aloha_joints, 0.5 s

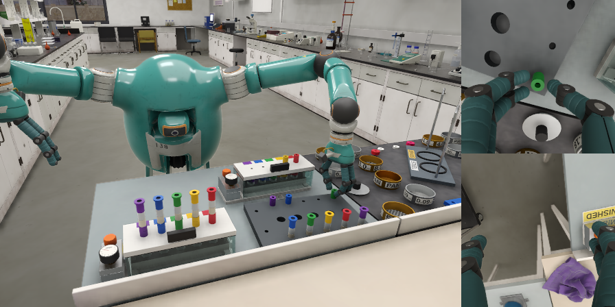R joints 117 76 -66 82 101 -107 -55, 553 -316 237, 1 0 -100, 0 100 0, 126, tips 0 -75 146, 12 74 147, -12 74 147. L joints 108 102 -94 100 -79 72 -138, 474 471 53, 4 1 -100, -92 -39 -4, 21, tips 0 20 146, 12 -18 147, -12 -18 147. Torso joints 389. Camera 1217 45 527, -90 14 -41, 15 99 1
[1.888, 1.781, -1.646, 1.742, -1.379, 1.252, -2.404, 0.17, 0.000, 0.020, 0.146, 0.012, -0.018, 0.147, -0.012, -0.018, 0.147, 2.043, 1.332, -1.146, 1.437, 1.771, -1.872, -0.951, 1.00, 0.000, -0.075, 0.146, 0.012, 0.074, 0.147, -0.012, 0.074, 0.147, 0.389]

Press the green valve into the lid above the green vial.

[1.875, 1.778, -1.650, 1.741, -1.382, 1.236, -2.404, 0.11, 0.000, 0.015, 0.146, 0.012, -0.012, 0.147, -0.012, -0.013, 0.147, 2.043, 1.332, -1.146, 1.437, 1.771, -1.872, -0.952, 1.00, 0.000, -0.075, 0.146, 0.012, 0.074, 0.147, -0.012, 0.074, 0.147, 0.389]
